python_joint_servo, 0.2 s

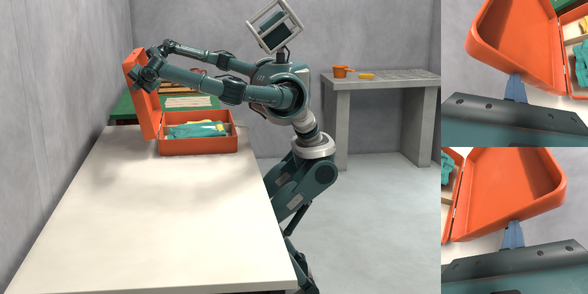R joints 101 55 -83 53 -37 68 -122, 636 -346 297, 53 76 -37, 57 0 82, 0. L joints 109 46 -94 73 -45 49 -92, 633 166 301, 48 -75 -46, -70 -1 -72, 0. Torso joints 254. Base. Camera 375 2186 688, -3 -95 -31, -100 5 -3
right.servo_j([1.768, 0.964, -1.448, 0.930, -0.654, 1.188, -2.129])
right.gripper.move(0.000)
left.servo_j([1.910, 0.810, -1.645, 1.283, -0.780, 0.862, -1.614])
left.gripper.move(0.000)
torso.move(0.254)
base.move(0.000, 0.000, 0.000)

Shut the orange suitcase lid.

right.servo_j([1.767, 0.956, -1.448, 0.947, -0.652, 1.180, -2.122])
left.servo_j([1.908, 0.798, -1.643, 1.287, -0.777, 0.855, -1.611])
